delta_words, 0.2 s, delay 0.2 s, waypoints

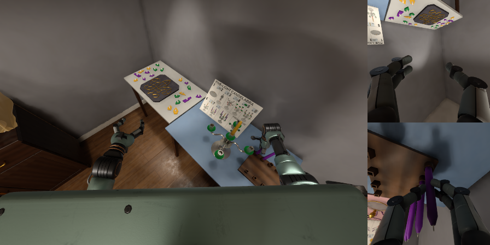R 533 798 292, 28 95 -12, 38 0 92, 7, tips 0 -12 145, 12 12 146, -12 11 147. L -252 507 324, 6 25 97, -98 -17 10, 68, tips 0 43 146, 12 -41 147, -12 -42 147. Base. Camera 1683, 0 84 54, 100 0 0

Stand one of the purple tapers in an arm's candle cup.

R left 1 up 37 close 7t500517492i500488495m500485493 L right 0 tipaway 0 open 1t500500500i500500500m500500500 B500500500
